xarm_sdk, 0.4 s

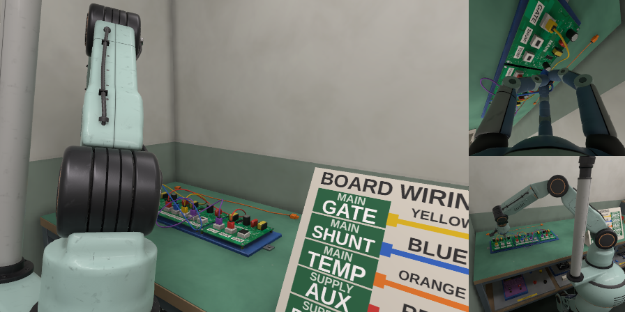R 388 499 133, 54 -5 -84, 84 7 54, 6, tips 0 -5 141, 13 4 144, -14 2 144. Base. Camera -265 -402 401, 77 61 -19, 63 -78 1
arm.set_servo_cartesian([387.8, 499.5, 133.4, 147.2, 4.9, 91.8])
arm.set_gripper_position(38)
arm.move_thumb(0.0, -5.2, 140.7)
arm.move_index(13.2, 4.0, 144.0)
arm.move_middle(-14.4, 2.2, 144.1)
base.move(0.0, 0.0, 0.0)

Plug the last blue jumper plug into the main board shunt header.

arm.set_servo_cartesian([398.7, 517.4, 80.2, 145.6, 0.5, 90.2])
arm.set_gripper_position(14)
arm.move_thumb(0.0, 3.2, 135.8)
arm.move_index(-10.5, -6.3, 129.1)
arm.move_middle(11.1, -6.2, 128.9)
